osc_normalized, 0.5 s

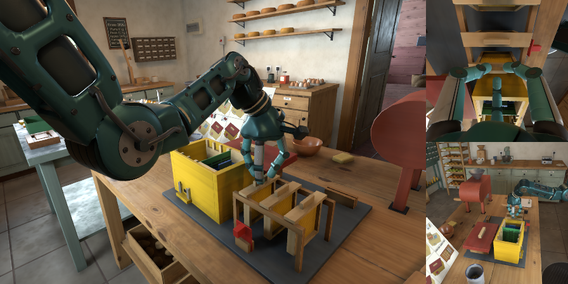R 468 253 153, 0 -1 -100, -100 8 0, 26, tips 0 -21 152, 19 11 153, -18 10 153. Base. Camera 247 -202 429, 22 91 -36, 97 -25 -6

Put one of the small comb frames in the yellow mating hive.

[0.001, 0.001, -0.065, 0.000, 0.000, 0.000, 0.73, 0.000, 0.024, -0.005, -0.021, -0.013, -0.003, 0.025, -0.017, -0.006, 0.000, 0.000, 0.000]
